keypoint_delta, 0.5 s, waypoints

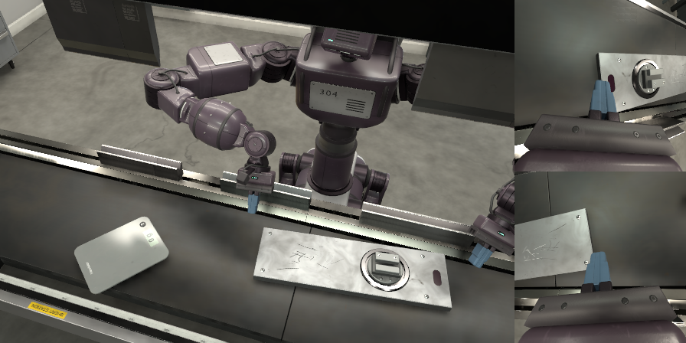R -14 887 729, -11 80 -59, -98 1 20, 0. L 537 905 575, -49 71 -51, -86 -29 42, 0. Camera 1006, 0 72 70, 100 0 0

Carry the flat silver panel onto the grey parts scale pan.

R498523481493497497485495499 L500500500496499502504502499
